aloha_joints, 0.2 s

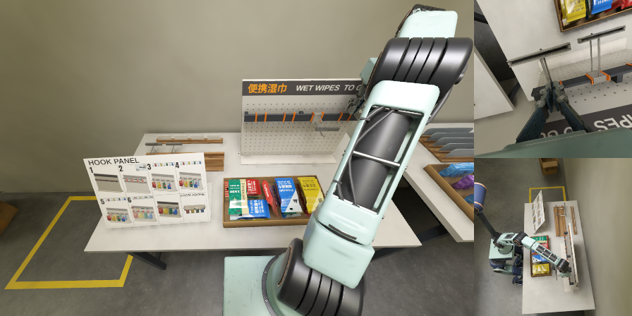R joints 28 41 -12 54 14 80 -39, 578 -339 341, 14 1 -99, 0 100 1, 3. Torso joints 323. Base. Camera -2 134 716, 66 -1 -75, -2 -100 0
[0.487, 0.713, -0.216, 0.938, 0.238, 1.394, -0.676, 0.02, 0.323, 0.000, 0.000, 0.000]

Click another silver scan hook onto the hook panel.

[0.476, 0.715, -0.218, 0.989, 0.228, 1.343, -0.676, 0.00, 0.323, 0.000, 0.000, 0.000]
